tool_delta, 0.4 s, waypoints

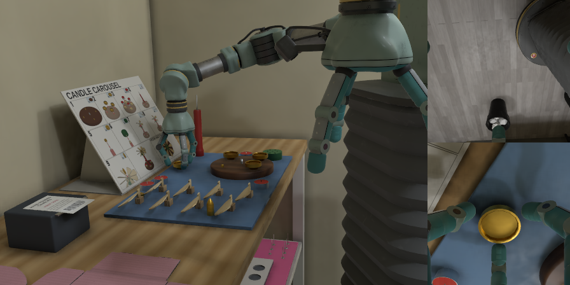R -113 359 1311, 0 100 0, 98 0 -20, 55, tips 0 -36 147, 30 18 147, -30 18 147. L 167 134 522, 0 100 0, -15 0 99, 142, tips 0 82 147, 71 -41 147, -71 -41 147. Base. Camera 389, -1 23 97, 100 4 0

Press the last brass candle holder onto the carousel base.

R500500500500500500491t500505500i496498500m504497500 L500500500 B500500500
